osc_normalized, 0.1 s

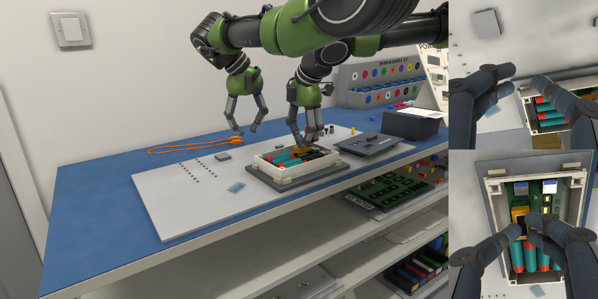R 382 114 73, -2 1 -100, -100 -1 2, 4, tips 0 -11 145, 12 10 147, -12 10 147. L 476 218 104, 0 0 -100, -29 -96 0, 17, tips 0 18 146, 12 -16 147, -12 -17 146. Base. Camera -104 566 308, 84 -41 -36, -46 -89 -7

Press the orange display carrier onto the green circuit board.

[0.001, -0.006, -0.017, 0.000, 0.000, 0.000, 1.00, 0.000, 0.000, 0.000, 0.000, 0.000, 0.000, 0.000, 0.000, 0.000, 0.000, 0.000, 0.000, 0.000, 0.000, 0.000, 0.72, 0.000, 0.000, 0.000, 0.000, 0.000, 0.000, 0.000, 0.000, 0.000, 0.000, 0.000, 0.000]
